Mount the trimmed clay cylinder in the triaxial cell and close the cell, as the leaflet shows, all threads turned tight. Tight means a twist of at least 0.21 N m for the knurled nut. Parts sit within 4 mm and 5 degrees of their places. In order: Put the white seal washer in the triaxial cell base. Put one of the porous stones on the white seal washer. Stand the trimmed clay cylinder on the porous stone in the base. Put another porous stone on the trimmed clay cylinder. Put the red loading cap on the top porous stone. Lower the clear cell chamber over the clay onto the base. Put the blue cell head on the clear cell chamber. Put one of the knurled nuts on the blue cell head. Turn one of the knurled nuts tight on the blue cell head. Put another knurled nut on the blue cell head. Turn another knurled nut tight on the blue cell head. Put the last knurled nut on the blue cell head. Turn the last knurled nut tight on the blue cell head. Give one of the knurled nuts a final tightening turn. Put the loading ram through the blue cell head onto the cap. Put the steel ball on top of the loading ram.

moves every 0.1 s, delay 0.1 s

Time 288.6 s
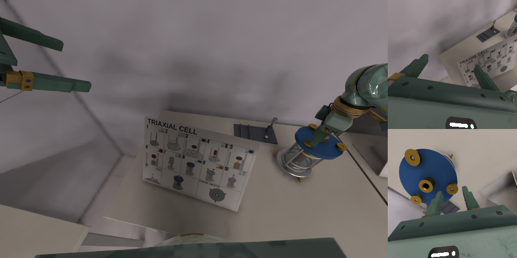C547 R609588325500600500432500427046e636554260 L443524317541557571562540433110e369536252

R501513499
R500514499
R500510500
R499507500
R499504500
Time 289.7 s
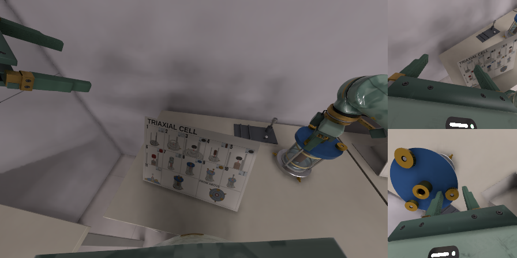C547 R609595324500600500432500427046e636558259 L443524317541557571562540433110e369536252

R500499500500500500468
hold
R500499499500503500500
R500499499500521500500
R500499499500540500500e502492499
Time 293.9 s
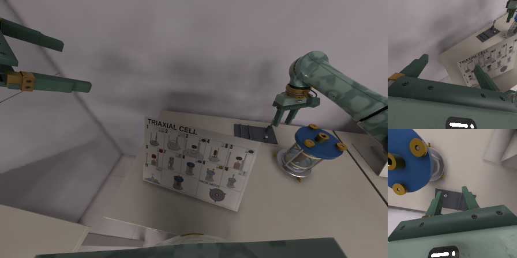C547 R592592348506599485405501469046e618551291 L443524317541557571562540433110e369536252

R504510518498451497500e486508510
R503510519499451496500e488512507
R503510519499450496500
R504510520499450496500
R507512522500451496500
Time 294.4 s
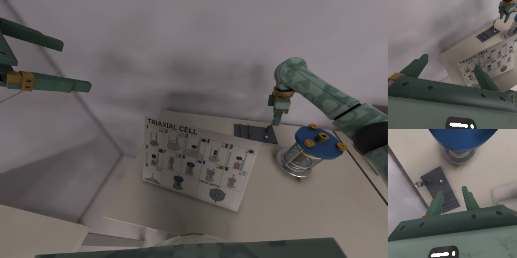C547 R594597359522597494471501404046e610556296 L443524317541557571562540433110e369536252

R514515523501451496500
R520517525501450496500
R527520527502451497500
R530521527504454497500
R527516522504462497500
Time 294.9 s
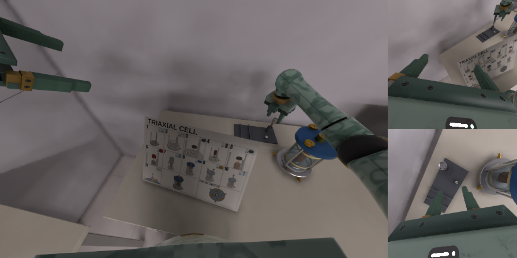C547 R600605371524596515553500415046e607565294 L443524317541557571562540433110e369536252

R520511515503473498500
R512506509503484499500
R507503504503492500500
R504501502502497500500
hold
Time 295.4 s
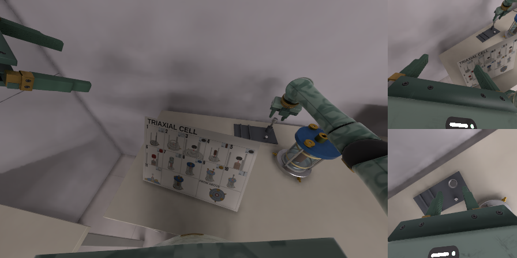C547 R610612381515594530590500456046e610566292 L443524317541557571562540433110e369536252

hold
R500500499500500500500
hold
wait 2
R504507504
R507514507
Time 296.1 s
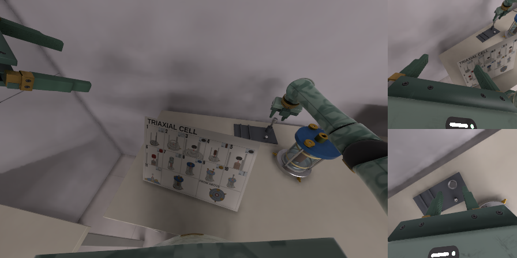C547 R611613381514594531590500457046e610566292 L443524317541557571562540433110e369536252

R505516507
R503515506
R501511504
R502506502
hold
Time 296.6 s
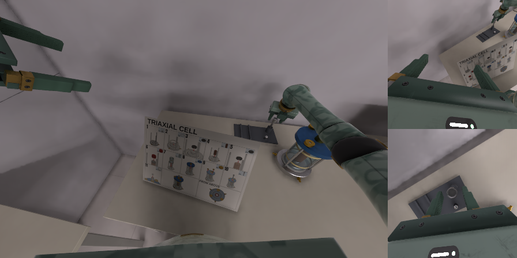C547 R613620384514594531590500457046e605566295 L443524317541557571562540433110e369536252

hold
R499500499500500500460
R500500499500500500460
R500500500500500500463
hold
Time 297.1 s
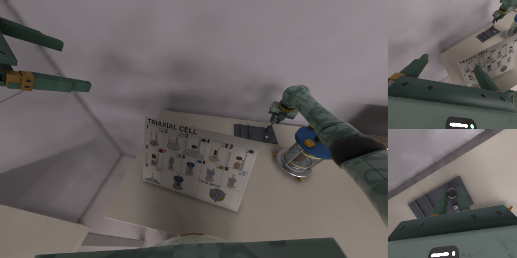C547 R613621384514594531590500457023e605567295 L443524317541557571562540433110e369536252

hold
hold
R500487500
R500474499
R499466498
R496463495500501500500
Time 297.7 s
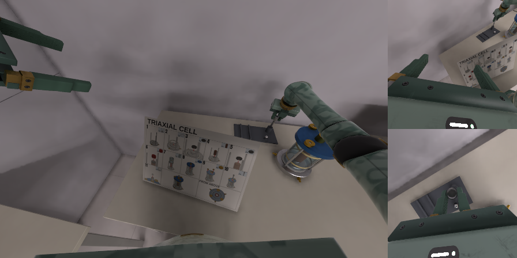C547 R613616384514594531590500457023e606565294 L443524317541557571562540433110e369536252

R487459487500503500500
R480456478500505500500
R476454474500506500500
R476453472499506500500
R478455469499506501500
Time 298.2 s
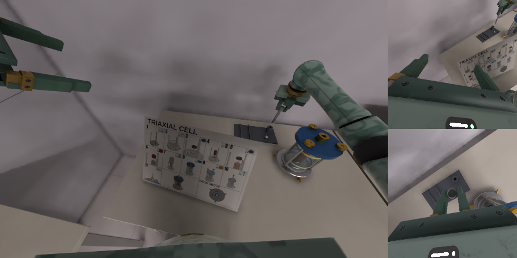C547 R605593376517594531587501451023e613561291 L443524317541557571562540432110e369536252

R482459465499507501500
R490465457499509500500
R499471450499511500500
R511477447499513501500
R522480448499514501500
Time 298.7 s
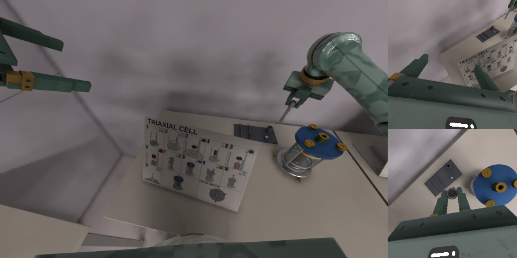C547 R598572354522593528579500439023e625550283 L443524317541557571562539432110e369536252

R530482452498515501500
R534484458498516501500
R529488467499513500500
R521491477499509500500
R513494486499506500500
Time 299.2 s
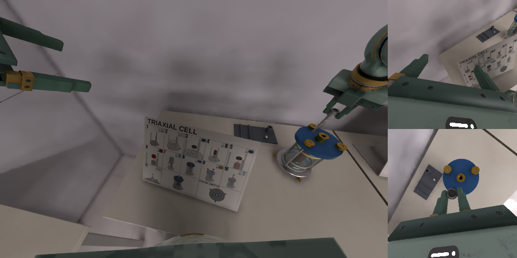C547 R613564330527594521560501420023e637538263 L443523317541557571562540433110e369536252

R507497493
R503499497500501500500
hold
hold
R500499499
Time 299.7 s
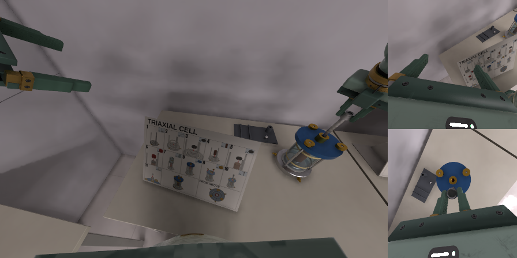C547 R617562327528594519556500417023e639537259 L443524317541557571562540433110e369536252

hold
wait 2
R507503504500500499500
R514507508
R515508509
R513508507
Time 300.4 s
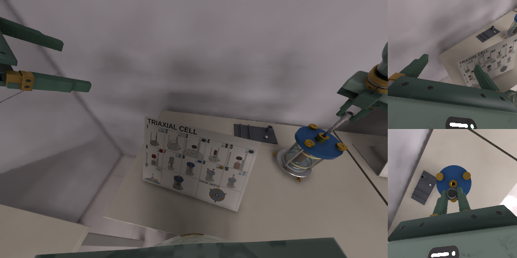C547 R621564329528594518556500417023e639537259 L443524317541557571562540433110e369536252

R507507504
R502506501
R500506499
R500504499
R500502499
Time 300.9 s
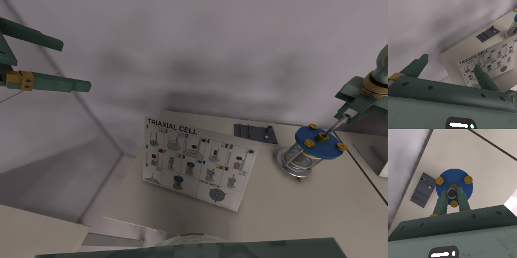C547 R624569331528594519556500417023e639538258 L443524317541557571562540433110e369536252

hold
hold
hold
R500509500
R500520499
R500524499
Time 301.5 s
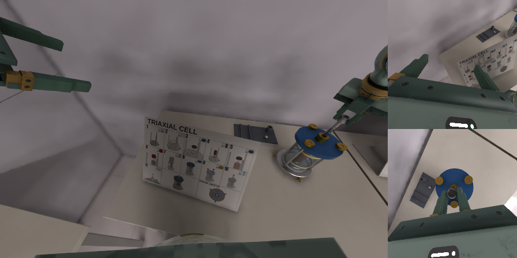C547 R624569331528594519556500417023e639539257 L443524317541557571562540433110e369536252

R500524499
R500520499500500499500
R500514499
R500509499
R500506499
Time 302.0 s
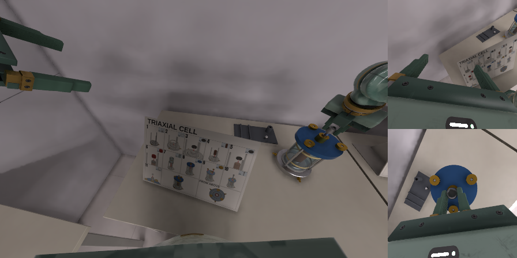C547 R624582331529594519556500417023e640540255 L443524317541557571562540433110e369536252

R500503499
hold
hold
R501501500500500500515
hold
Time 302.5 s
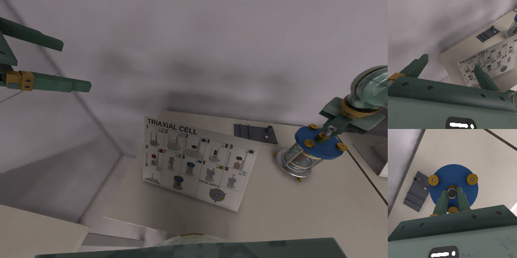C547 R624584331529594519556500417023e640540255 L443524317541557571562540433110e369536252

hold
hold
hold
hold
hold
R497490498
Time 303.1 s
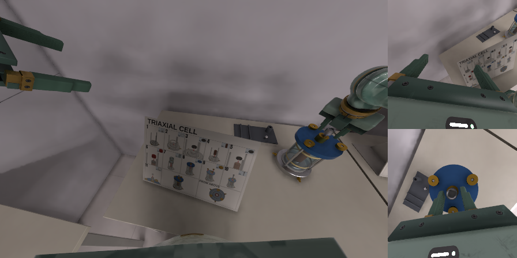C547 R624585331529594519556500417038e640540255 L443524317541557571562540433110e369536252

R493480496
R488469494
R481460493
R472456494
R464456495
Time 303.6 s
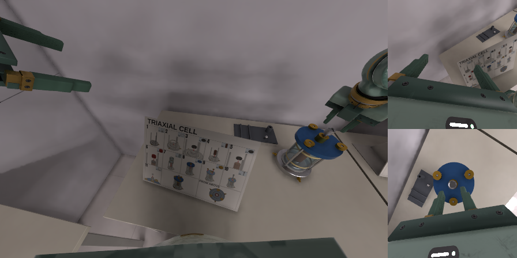C547 R619572328529594520556500417038e639539257 L443523317541557571562540433110e369536252

R460457496
R458456496
R459456496501500500500
R460457496
R460458498500501499500
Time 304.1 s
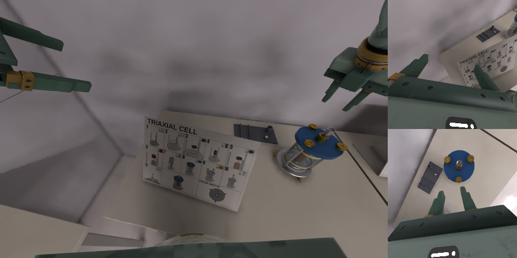C547 R599550325530593520556500417038e633525272 L443524317541557571562540433110e369536252

R460459502e472439509
R465471521502500497500e467451514
R472487541504499495500e464469523
R483507548503499496500e471489526
R493524544503499497500e483509525
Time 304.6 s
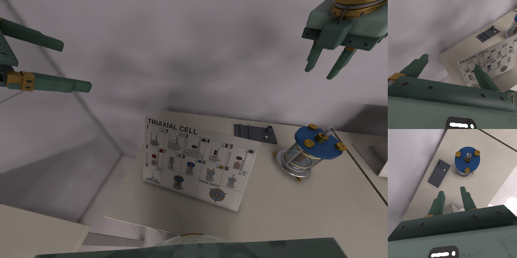C546 R579531331534591522555500417038e616498281 L443524317541557571562540433110e369536253

R504540531503499498500
R513552519502499499500
R518557514
R518558513501499500500
R518558513e512544504
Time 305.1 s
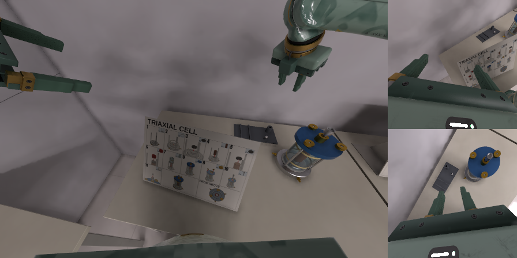C547 R578549349538589525556500417038e615511290 L443524317541557571562540433110e369536252

R517558512501500499500
R518558512
R519557512
R518557512
R518558512501499500500
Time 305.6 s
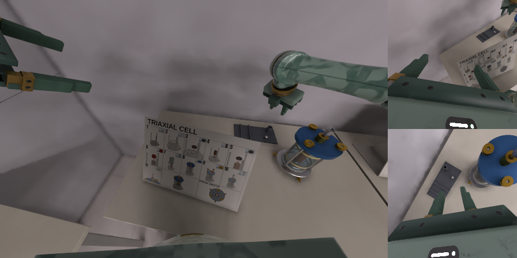C547 R588581357539588526556500417038e618532292 L443524317541557571562540433110e369536252

R518558512501499499500
R518557511
R518556511
R518554511
R515545509
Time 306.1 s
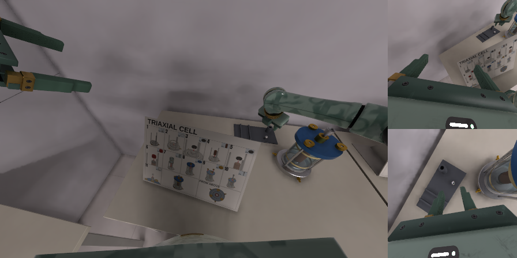C547 R597612365540588526556499417038e616548293 L443524317541557571562540433110e369536252

R511534506
R507521502501500499500
R504511500
R502505499
hold
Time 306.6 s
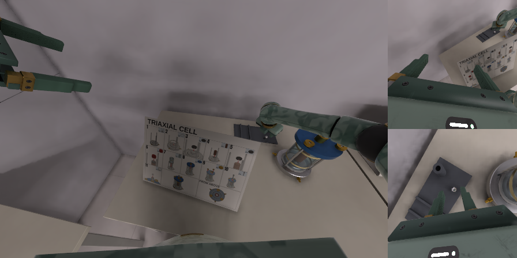C547 R602631370540588527556500417038e611556295 L443524317541557571562540433110e369536252

hold
R501500499
hold
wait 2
R502507500e498500501
R505515501
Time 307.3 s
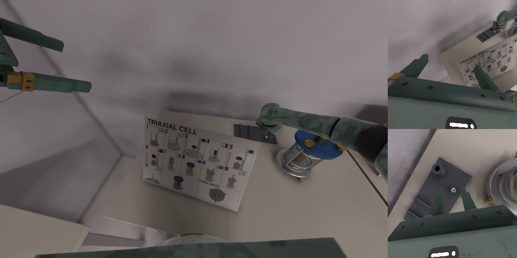C547 R603631369540587527556500417038e611556294 L443524317541557571562540433110e369536252

R505515503
R505513503
R504509502
R503505501
hold
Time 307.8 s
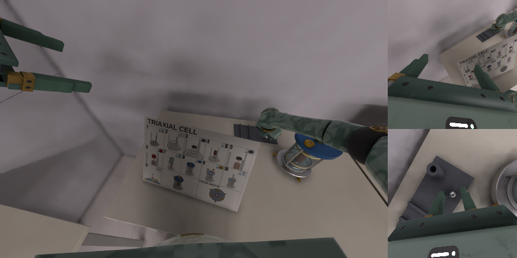C547 R605639371540588527556500417038e609559295 L443524317541557571562540433110e369536252

hold
R500499500500500500462
hold
hold
hold
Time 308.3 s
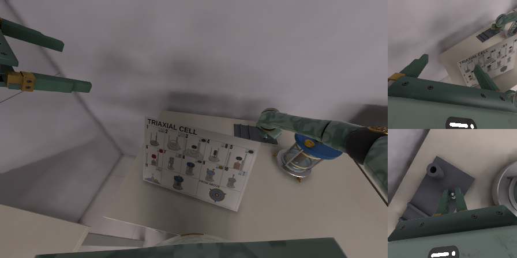C547 R606639371540588527556500417014e608559296 L443524317541557571562540433110e369536252

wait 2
R499488499
R498474497
R494462492500499501500
R489454486
R486450482
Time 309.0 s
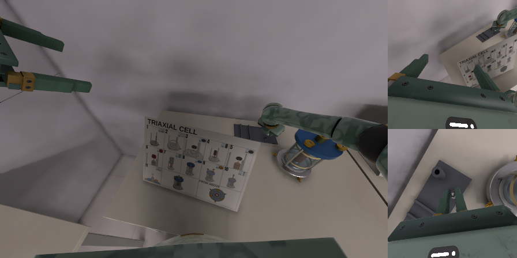C547 R604629369539588528557501418014e613554293 L443524317541557571562540433110e369536252

R484448481499499500500e515475491
R484448481e511473494
R485448480
R487449478499499500500
R491451474499498500500
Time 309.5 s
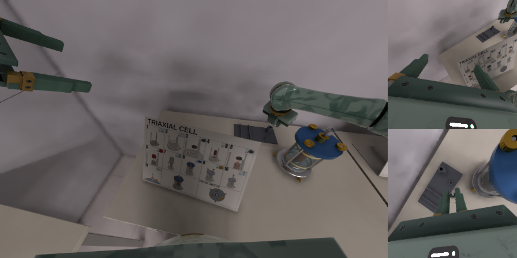C547 R596600359539587529558501419014e622540288 L443524317541557571562540433110e369536252

R500457466499497500500
R509464459499496500500
R516469456499495500500
R523473457499495500500
R535483466499496500500
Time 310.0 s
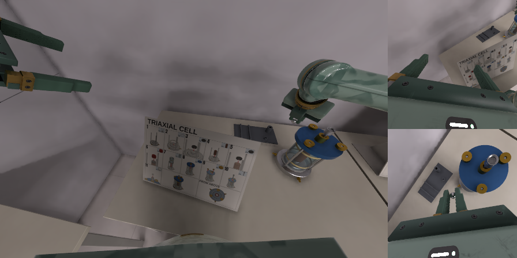C547 R598578339537587532565501424014e633532273 L443524317541557571562540432110e369536252

R544493476499497500500
R540498485499498500500
R529499491
R517500495
R508500497
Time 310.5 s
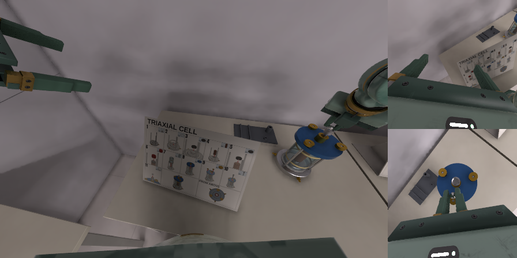C547 R617573328535588533569500427014e641534251 L443524317541557571562540433110e369536252

hold
R501499499
R500499500500499500500
R500500500
hold
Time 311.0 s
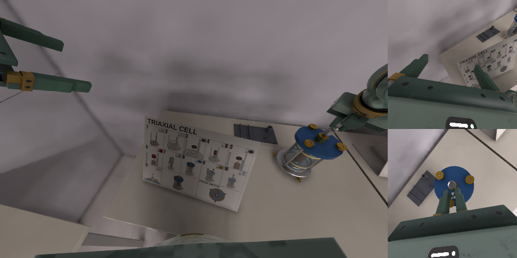C547 R620573327535588533569500427014e641535249 L443524317541557571562540433110e369536252

hold
hold
R507504506
R513509512
R513510511
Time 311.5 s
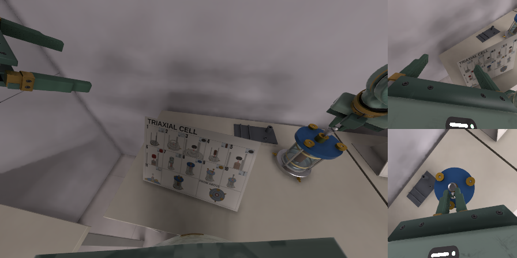C547 R621574328535588533569500428014e641535249 L443524317541557571562540433110e369536252

R509509507
R504507503
R500504501
R500502500
hold
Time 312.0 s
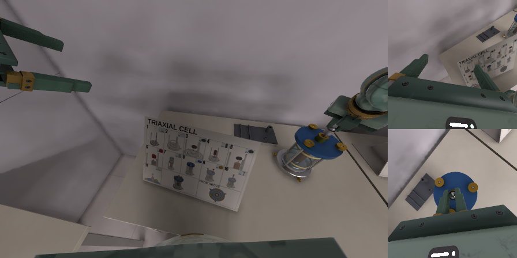C547 R625579332535588533569500428014e641535250 L443524317541557571562540433110e369536252

hold
hold
R500500499500500500513
hold
hold
hold
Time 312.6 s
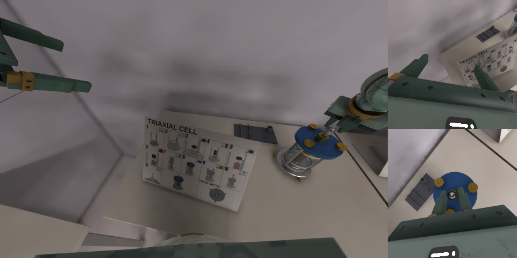C547 R625579332535588534569500428027e641535250 L443524317541557571562540433110e369536252

R498496499
R495489496
R491478492
R486468487
R478463481
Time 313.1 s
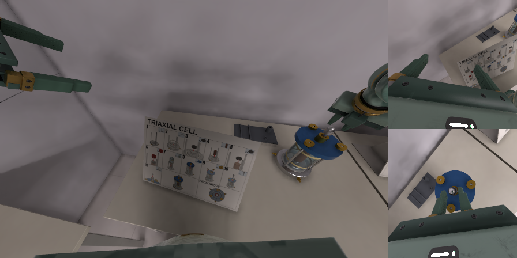C547 R623574330535588534569500428027e641535249 L443524317541557571562540433110e369536252

R471464474
R472470474500501500540
R478477479499501500540
R485485486499500500540
R491492493499500500523
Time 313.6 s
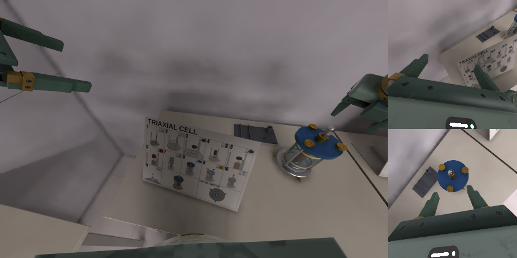C547 R609556317535587534569501428081e641532251 L443524317541557571562540433110e369536252

R496496496
hold
hold
hold
hold
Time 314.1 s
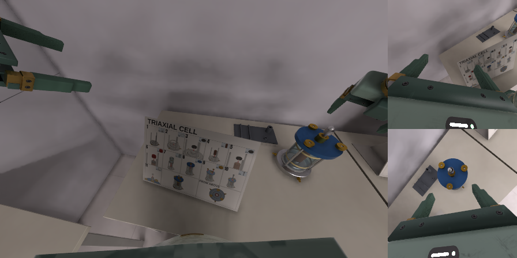C547 R608555315535587533569500428090e641531252 L443524317541557571562540433110e369536252

hold
hold
hold
hold
hold
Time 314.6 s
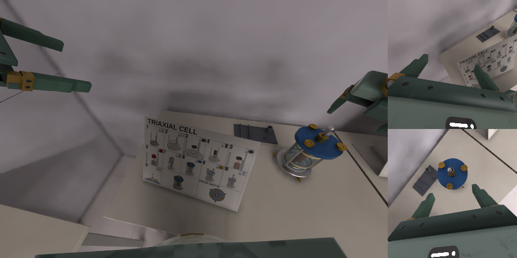C547 R608555315535588533569500428090e641531252 L443524317541557571562540433110e369536252

done
